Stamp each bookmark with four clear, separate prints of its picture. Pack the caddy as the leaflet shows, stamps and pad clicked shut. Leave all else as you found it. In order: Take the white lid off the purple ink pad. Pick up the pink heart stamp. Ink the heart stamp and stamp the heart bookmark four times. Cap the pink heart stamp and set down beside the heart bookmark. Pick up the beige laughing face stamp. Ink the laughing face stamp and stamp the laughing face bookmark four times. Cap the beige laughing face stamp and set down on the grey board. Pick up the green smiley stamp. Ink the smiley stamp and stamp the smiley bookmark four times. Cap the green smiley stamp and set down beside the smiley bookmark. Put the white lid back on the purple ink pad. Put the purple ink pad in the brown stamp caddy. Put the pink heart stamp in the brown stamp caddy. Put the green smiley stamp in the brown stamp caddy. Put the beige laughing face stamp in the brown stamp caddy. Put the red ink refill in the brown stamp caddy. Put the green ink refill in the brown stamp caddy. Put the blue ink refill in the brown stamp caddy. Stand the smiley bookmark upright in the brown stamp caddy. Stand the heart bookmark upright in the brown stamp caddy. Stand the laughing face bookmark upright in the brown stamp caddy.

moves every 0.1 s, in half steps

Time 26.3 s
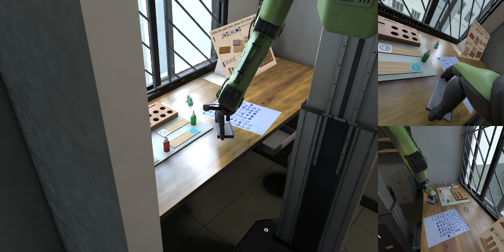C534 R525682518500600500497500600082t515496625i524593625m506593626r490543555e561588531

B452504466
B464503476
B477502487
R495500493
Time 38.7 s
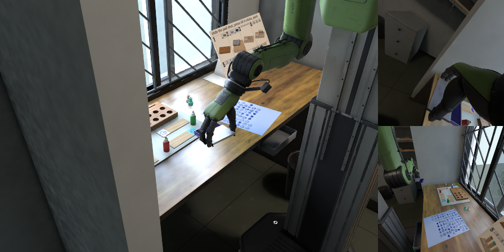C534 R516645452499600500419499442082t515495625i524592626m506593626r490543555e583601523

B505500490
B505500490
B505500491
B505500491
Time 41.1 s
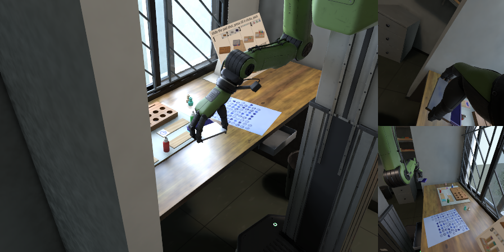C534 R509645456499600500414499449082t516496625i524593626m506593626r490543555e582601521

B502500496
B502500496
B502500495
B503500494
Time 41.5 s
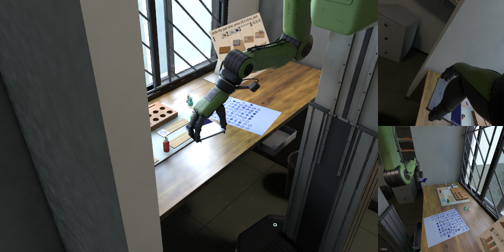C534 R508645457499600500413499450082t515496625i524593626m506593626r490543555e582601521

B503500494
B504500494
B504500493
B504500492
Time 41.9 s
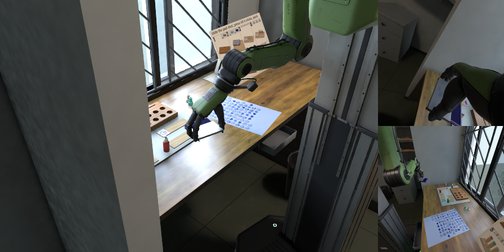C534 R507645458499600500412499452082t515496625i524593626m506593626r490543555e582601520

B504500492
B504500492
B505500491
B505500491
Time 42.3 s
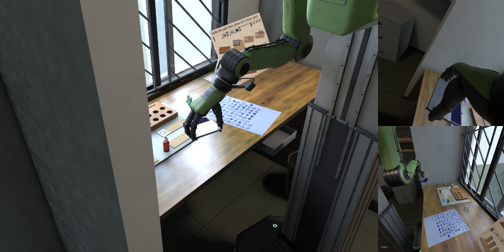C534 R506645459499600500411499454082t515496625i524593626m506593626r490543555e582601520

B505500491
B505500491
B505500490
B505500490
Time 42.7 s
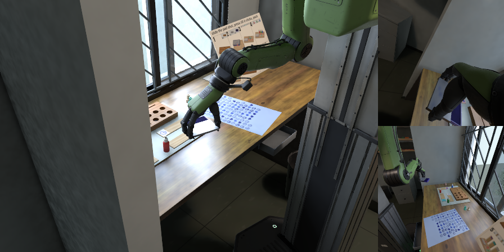C534 R503645461499600500410499457082t515496625i524593626m506593626r490543555e582601519

B505500490
B505500491
B505500491
B505500491
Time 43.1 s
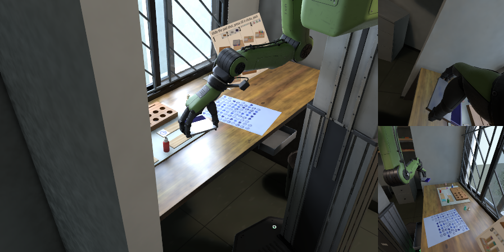C534 R502645462499600500409499459082t515496625i524593626m506593626r490543555e582601518

B504500491
B504500492
B504500492
B504500492
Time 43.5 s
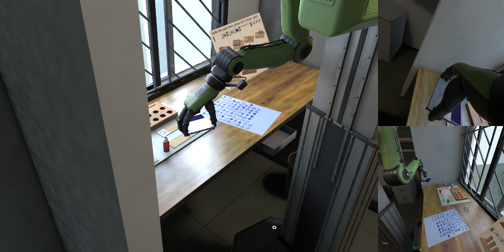C534 R500645464499600500408499461082t515496625i524593626m506593626r490543555e581601518

B504500493
B504500494
B503500494
B503500494
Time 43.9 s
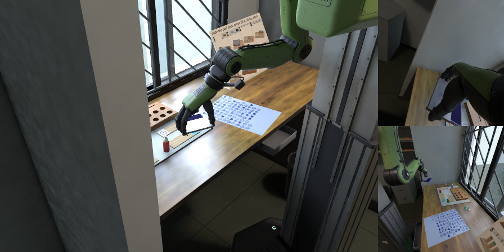C534 R499645465499600500407499463082t515496625i524593626m506593626r490543555e581601517

B503500495
B502500496
B501500497
B501500497
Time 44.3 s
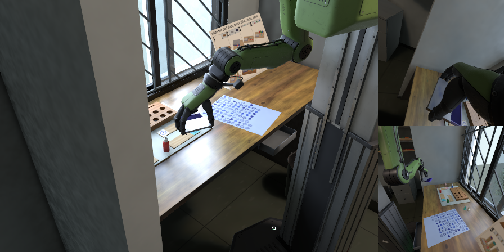C534 R498645465499600500407499464082t515496625i524593626m506593626r490543555e581601517

hold
B501500498
hold
hold
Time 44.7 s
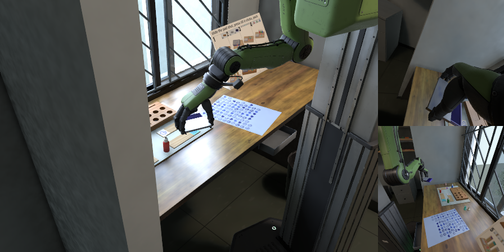C534 R498645466499600500407499464082t515496625i524593626m506593626r490543555e581601517

B502500498
B503500496
B504500493
B504500492
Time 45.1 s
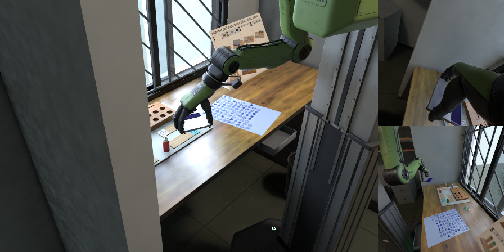C534 R497645466499600500406499466082t515496625i524593626m506593626r490543555e581601517

B504500492
B504500492
B504500493
B503500494
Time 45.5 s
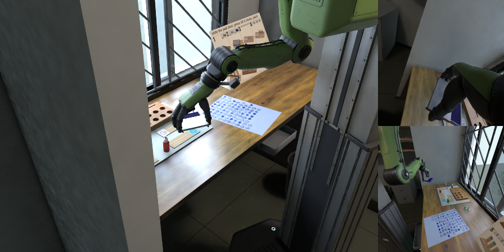C534 R496645468499600500405499467082t515496625i524593626m506593626r490543555e581601516

B502500496
hold
hold
hold
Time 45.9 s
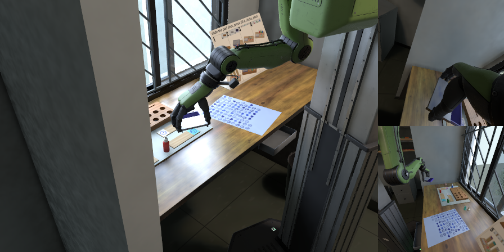C534 R496645468499600500405499468082t515496625i524593626m506593626r490543555e581601516

hold
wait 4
R500500500
R500508500e500508500
R500520500e500520500
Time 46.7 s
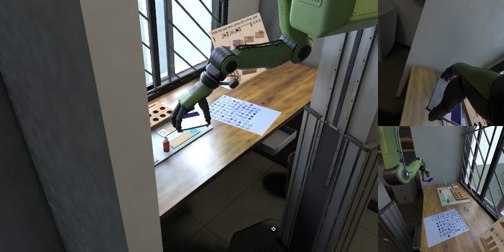C534 R496646468499600500405499468082t515496625i524593626m506593626r490543555e581601516

R500534500e500534500
R500544500e500542500
R500554500e502546499
R500554500e502546499
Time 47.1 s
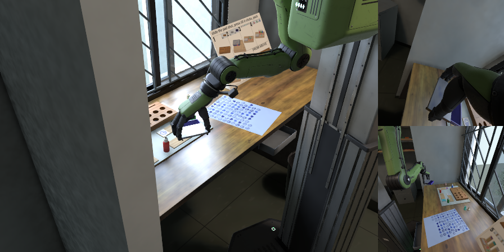C534 R496655468499600500405499468082t515496625i524593626m506593626r490543555e581609516

R500550500e502544499
R500542500e500544500
R500540500e500544500
R500542500e500544500
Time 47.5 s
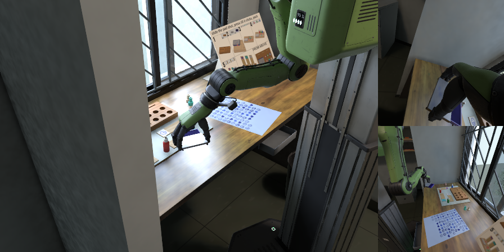C534 R496665468500600500405500468082t515496625i524593626m506593626r490543555e581618516

R500544500e500544500
R500544500e500544500
R500544500e500544500
R500542500e500544500
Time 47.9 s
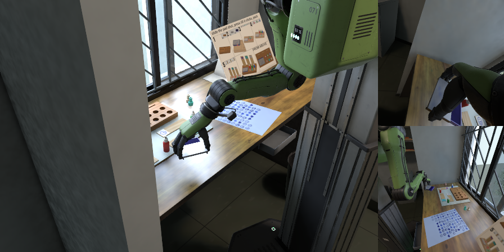C534 R496673468499600500405499468082t515496625i524593626m506593626r490543555e581627516

R500542500e500544500
R500540500e500544500
R500542500e500544500
R500538500e500544500
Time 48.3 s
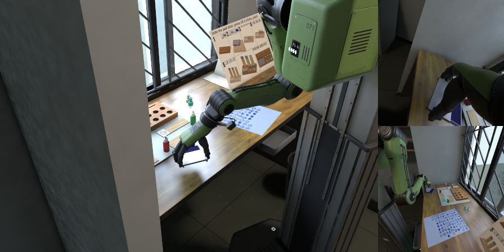C534 R496682468499600500405499468082t515496625i524593626m506593626r490543555e581636516

R500530500e498542501
R499516498e500526500
hold
hold
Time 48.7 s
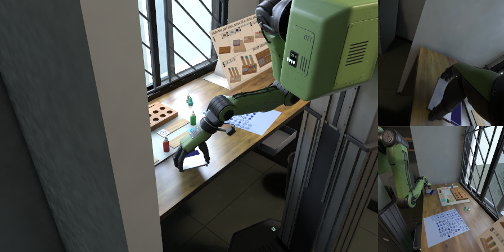C534 R496686468499600500405499468082t515496625i524593626m506593626r490543555e581642516

R500500500
hold
hold
R498508505
R494522511500502500500
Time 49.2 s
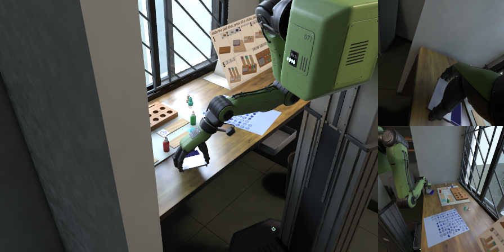C534 R495687469499600500405499468082t515496625i524593626m506593626r490543555e580642516

R493530514500504500500
R492528512
R495522509
R499520503t500534500i499482500m500483498
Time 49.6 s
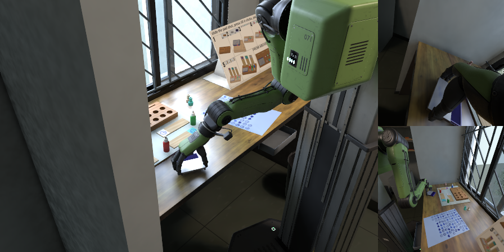C534 R494693471499600500405499470082t515496625i524593626m506593626r490543555e579642518

R500514500t500516502i499491501m500492500
Rt501500500i500501500m500500501
Rt501499500i500502500m500502500
Rt500498500i500503500m500503500
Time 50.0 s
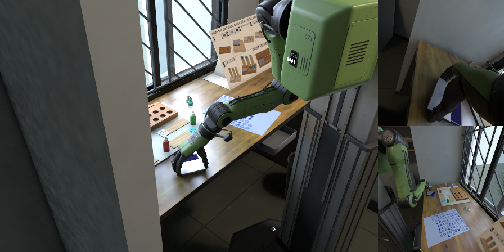C534 R494694471499600500405499470087t515493624i524595626m506595626r490543555e580642518

Rt500497500i500503500m500504500
Rt500495499i500507500m500512500r500499503
Ri500507500m500514500r500499505
Ri500507499m500513499r500499506
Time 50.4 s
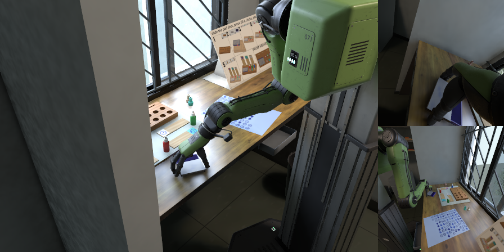C534 R494694471499600500405499470096t515488623i524603625m506607626r490542559e580642518

Rr500499506
Rm500502499r500499505
Rm500497500r500499504
Rm500495500
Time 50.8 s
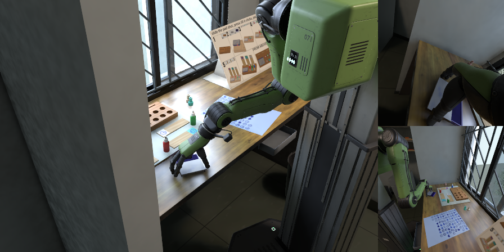C534 R494694471499600500405499470096t515487623i524606624m506609625r490540565e580642518

R500500500
hold
Rt500501500i500498500m500498500
R502484499t500509501i500487501m500490500
R506456500498502501500t500513501i500484501m500487500
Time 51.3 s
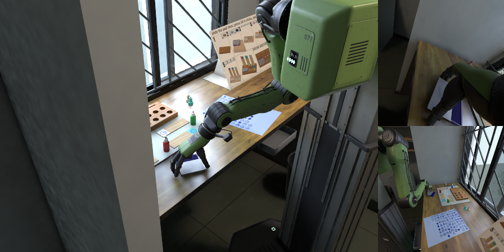C534 R494693471499600500405499470096t515489623i524601625m506603625r490540566e580642518

R509442501497502503500t500514501i500486500m500487500
R512444502496500506500i500487500m500487500
R503460501496502506500i500487500m500488500
R488478503496506501500t500503498i500487500m500488500
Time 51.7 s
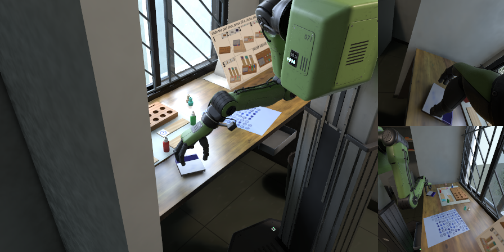C534 R496682471496600497404495471065t515504625i524581625m506585625r490540566e581640522

R459492505500510500500t500510499i500495500m500488500
R432498508504514499500t500512500i500495500m500494500
R409500510506516498500t500513500m500495500
R397500513506518498500t500503500m500498500
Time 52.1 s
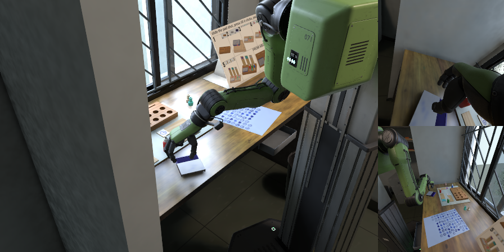C534 R483682472497600499402496480043t515516624i524573625m506575625r490540566e569643521

R392500515504520500500t501513499i499492499m500492499r500500498
R390498516504520500500t500504500i499500500m500499500r500500501
R391498518506518500500t500510498i499496499m500496499r500500499
R391498518506516500500t499498501i500504501m500503501r500500501
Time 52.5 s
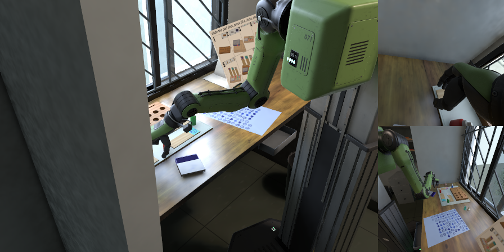C534 R461682475498600503400498493031t516524624i523570625m506570625r490540566e548645516

R391498518504516500500m500502501
R391498518500520500500
R391496518497522499500
R391498518496522500500
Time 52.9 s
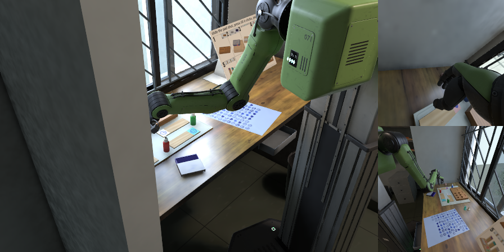C534 R439682478499600504400499507036t515522625i523572626m506572625r490540566e529643509

R393498519496520500500
R398498519496516500500
R413496515496512501500
R436498512496508501500
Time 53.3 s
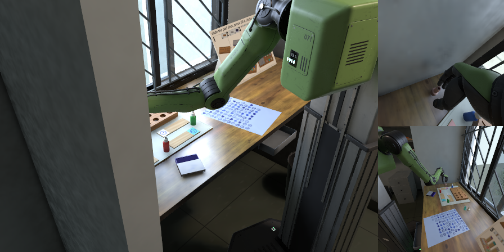C534 R418682481500600501402500519036t515522625i523572626m506572625r490540566e512636502

R462498508498506501500
R485498506
hold
R501500502
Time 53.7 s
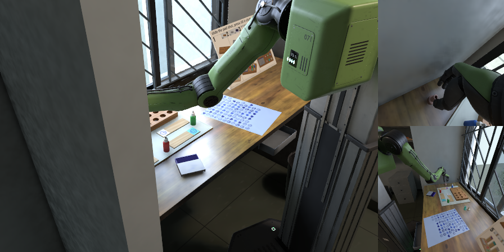C534 R414682482500600500402500521036t515522625i523572626m506572625r490540566e508633500

hold
hold
hold
R504516500500498500500
R510532503500496500500
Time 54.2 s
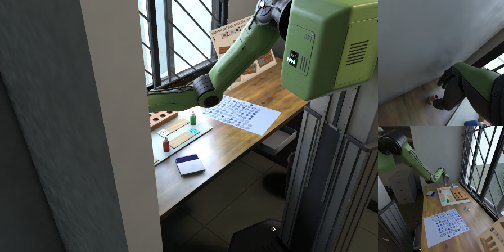C534 R414684482500600500402500520036t515522625i523572626m506572625r490540566e508634500

R509542501500496500500
R504536500500496500500
R502522499
hold
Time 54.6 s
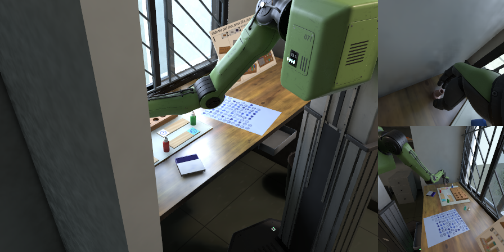C534 R415690482500600500402500518036t515522625i523572626m506572625r490540566e510635500

hold
Rt500506500i500495500m500495500
Rt500507500i500494500
Rt500507500i500494500m500494500
Rt500506500i500494500m500494500
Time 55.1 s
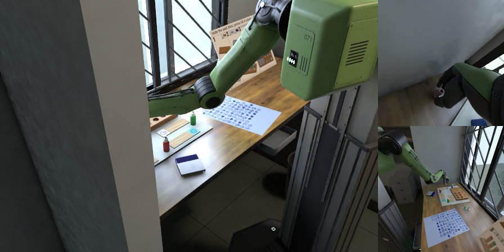C534 R415690482500600500402500518024t515528625i523567626m506567626r490540566e510635500

Rt500505500i500494500m500494500
Rt500506500i500494500m500494500
Rt500506500i500493500m500494500
Rt500506500i500493500m500494500
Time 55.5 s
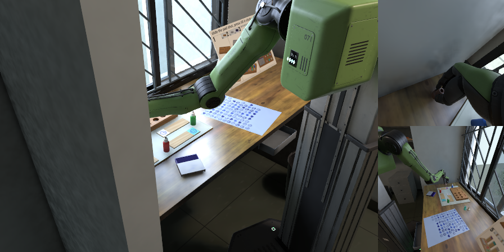C534 R415690482500600500402500518011t515534625i524560626m506560626r490540566e510635500

Rt500501499i500498499m500494499
Rt500503499i500497499m500499499
Rt501511497i499494498m500497498r500500499
Rt502517495i499491498m500495498r500500497
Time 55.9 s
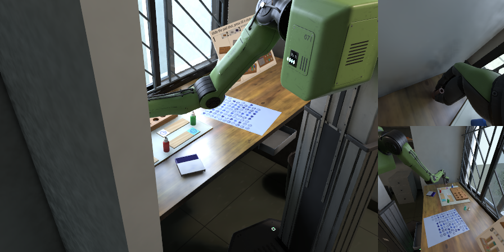C534 R415690482500600500402500518008t515535625i524558626m506557625r490540566e510635500

hold
Ri498491497m499494497r500500497
Rr500500497
hold
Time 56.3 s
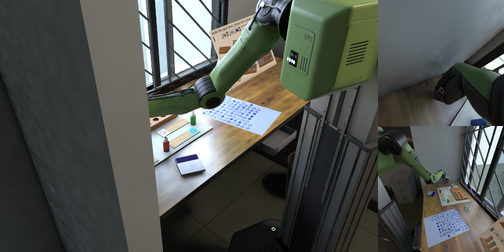C534 R415689482500600500402500518005t515536625i525557626m506556625r490540562e510635500

Rr500500497
R500496500
R502474499500502500500t502515495r500501497
R504454500500504500500t502516495i498490497
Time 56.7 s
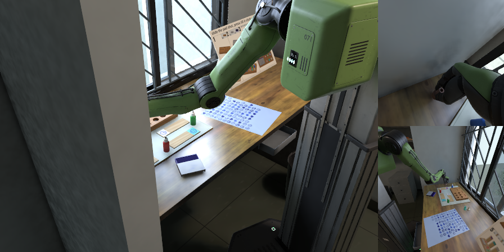C534 R415688482500600500402500519005t515536625i525557626m506556625r490541559e510635500

R516454496501500504500i497490496r500501498
R534470493502492506500t502516494r500501499
R564486488506482509500t502517494i497489496m500494498r500501499
R588496482506476510500t503519493i498488495m500493497r500501499
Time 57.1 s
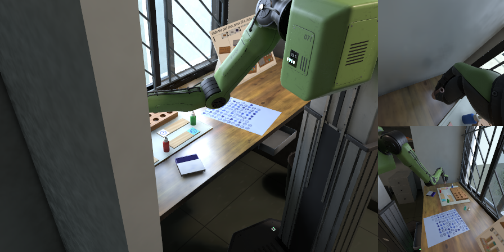C534 R419681482497600502401497516005t515537625i524558626m506556625r490542557e517638505

R604500480504476509500t503518493r500501499
R610502480502478506500i497488495
R614502478501480502500
R614506478500480500500
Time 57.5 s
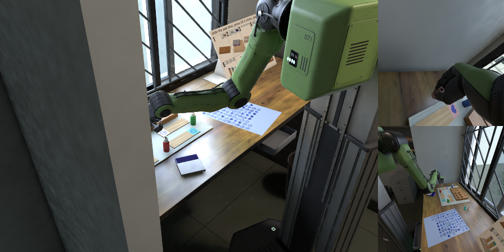C534 R443680478491600503400491498004t515538624i525557626m506556625r490543556e536643514

R610514478499480498500
R601522479498484494500
R580526483499490492500
R553524488499496492500
